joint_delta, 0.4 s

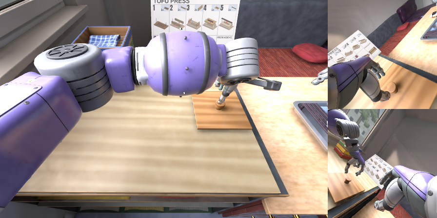R joints 132 110 -99 114 130 -31 -48, 459 -410 191, 46 22 -86, 77 39 51, 50, tips 15 15 124, 24 79 126, 6 79 125, -10 40 66. L joints 117 -4 -89 83 43 -75 70, 548 -199 98, 8 -2 -100, -93 37 -8, 46, tips 15 -16 124, 24 -77 125, 6 -77 125, -10 -41 66. Torso joints 299. Base. Head 0 50. Camera 196 0 436, 64 0 -77, 0 -100 0

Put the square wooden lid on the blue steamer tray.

R504506495495510493490501t500500500i500500500m500500500r500500500 L493489498489491503509501t500500500i500500500m500500500r500501499 B500500500 E500500
